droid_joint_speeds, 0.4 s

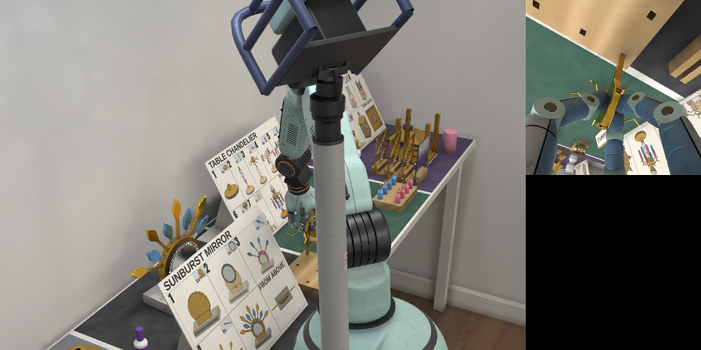R joints 45 32 120 -45 16 -3, 296 -389 124, 0 -34 -94, 100 1 -1, 4, tips 0 -13 145, 6 5 144, -6 6 144. Torso joints 322. Base. Camera -514 1253 1153, 45 -78 -43, -87 -50 -1

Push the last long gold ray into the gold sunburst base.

[0.01, -0.12, 0.00, 0.26, 0.09, -0.28, 0.81, 0.000, 0.017, -0.016, -0.020, -0.013, -0.024, 0.019, -0.011, -0.024, 0.000, 0.000, 0.000, 0.000]
